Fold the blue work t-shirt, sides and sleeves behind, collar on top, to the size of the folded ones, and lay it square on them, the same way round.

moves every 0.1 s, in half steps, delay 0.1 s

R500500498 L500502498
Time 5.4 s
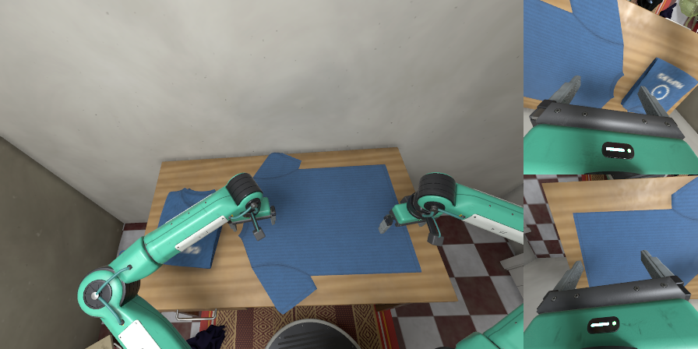C557 R586692319500600500401500485110e668652276 L475689323500600500401500483110e399648271

R504504496500504500500 L503504492500496500500
R512510493500510500495 L509510481500492500495
R519514491500514500500 L512514473500490500500
R523514488500516500496 L516516469500486500496
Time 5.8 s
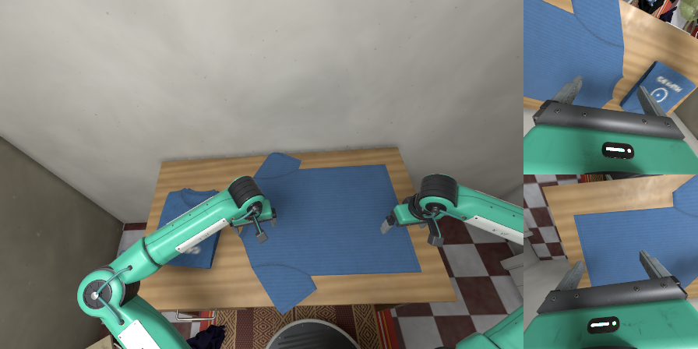C557 R588693319500600500401500490105e669653275 L476691321500600499402500479105e399648271

R523516488500520500500 L518520467500484500500
R525520488500522500496 L517524463500482500496
R529524488500524500500 L519526460500480500500
R531526488500526500495 L521526460500478500495e502492498
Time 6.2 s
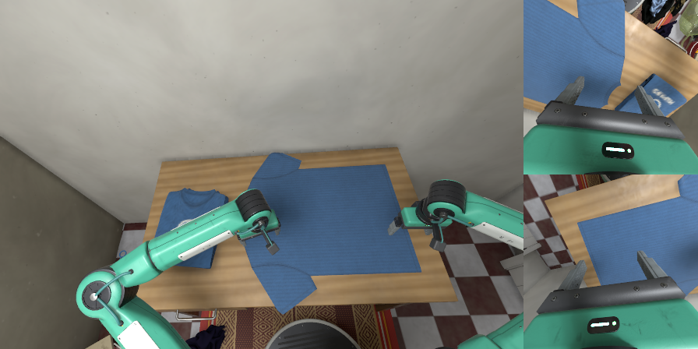C557 R595697316500600500400500508097e674659270 L481696313500600500406500465097e399648270

R531528488500528498500 L523528458500478500500
R531530486500530498495 L523532456500476500495
R531532486502530500500 L521536458500474498500
R531534486500532500494 L521538458500472498494
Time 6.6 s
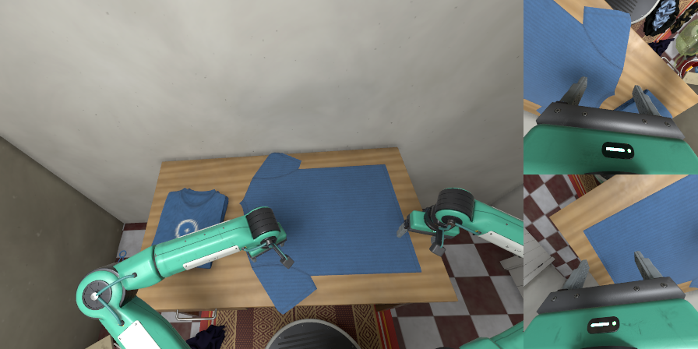C557 R602704314500600500405500530087e679666264 L486703304500600500415500447087e399647271

R531536486500534500500 L521538456500472500500
R529538488500536500494 L521540458500472500494e513492507
R527538488500536500500 L521542460500470500500
R527540488500536500494 L519544462500470500494
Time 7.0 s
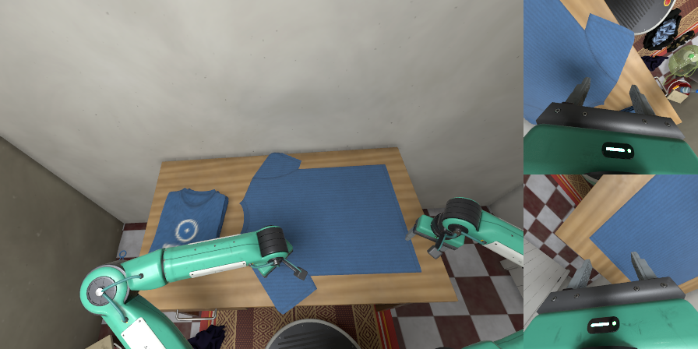C557 R609712311500600500416500555075e683674257 L491711295500600500429500430075e402646272

R525544488500536500500 L518546467500470500500
R521544490500536498494 L516546469500470498494
R519544491502536498500 L514546469500470498500
R517544491502536500495 L512546473502472500495
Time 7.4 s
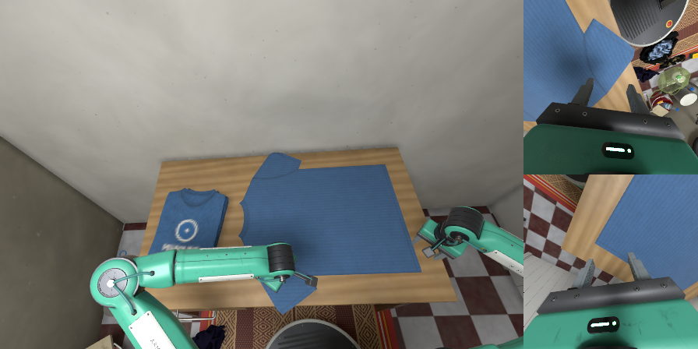C557 R614722310500600500435500576063e685681250 L495721288500600500447500415063e405647276

R517544491500534500500 L510546477500472500500e519502517
R516544493500534500495 L508548479500472500495
R512544493500532500500 L507546481500472500500
R508544493500530500496 L507544483500474498496
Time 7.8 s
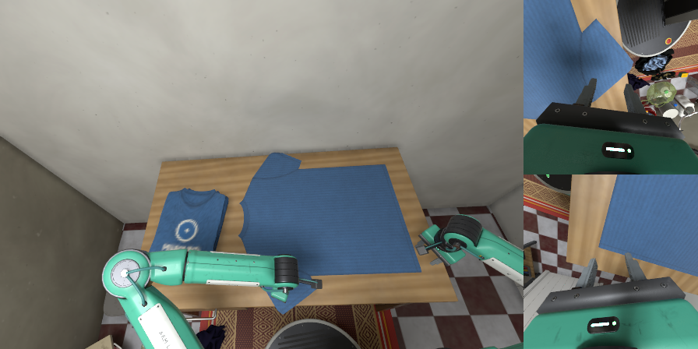C557 R618731308500600500455500589053e686684246 L497731284499600500465500406053e409648279

R506542496500530500500 L505542488502476498500
R506538496502530500496 L503542490500476500496
R504536496502526500500 L501540490500478500500
R502536498500524500497 L501536492500480500497e511510511
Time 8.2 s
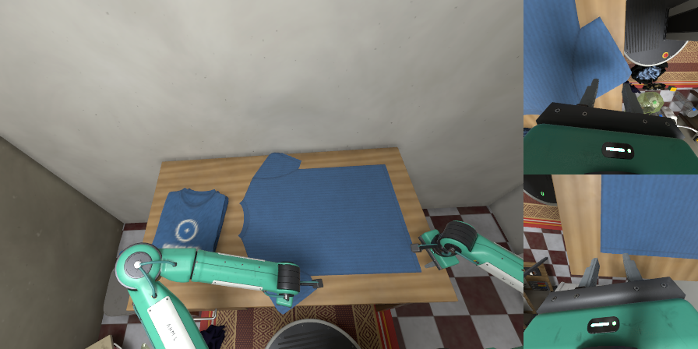C557 R620741308500600500478500598045e687687243 L499741282500600500485500401045e412653284

R502532498500522500500 L502532494500482500500
R502528498500520500500 L500530496502484500500
R500526498500516500500 L500526496502486500500
R498522496500514498500 L498524498500488500500
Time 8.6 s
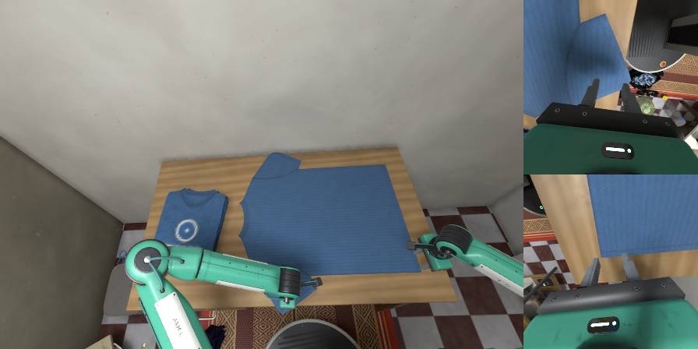C557 R620747308500600500494500600042e687688243 L499747281499600500498500400042e415656287

R498516496502510500500 L498518498500492500500
R498506498502504500497 L500508498500498500497
R500500498500500500497 L500502496500500500497
hold
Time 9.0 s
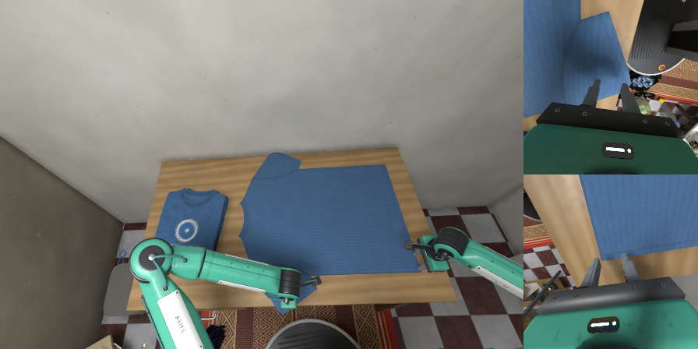C557 R620749307500600500498500600039e687688243 L499749281499600500501500400039e415657287

hold
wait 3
R498502496
L498502496
hold
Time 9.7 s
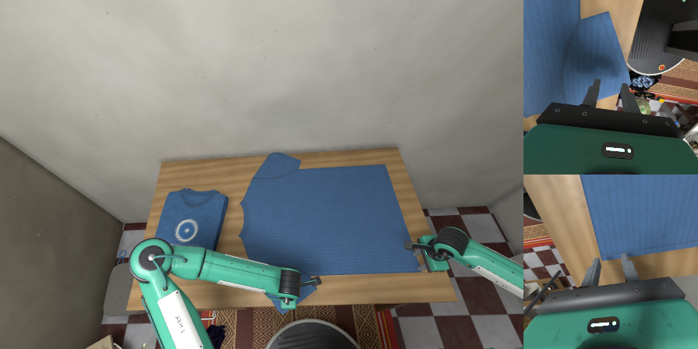C557 R620749307500600500498500600039e687688243 L499749281499600500501500400039e415657287

L498502498
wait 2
R498506498 L498508498
R498516500 L498518500
R498524500 L498526502
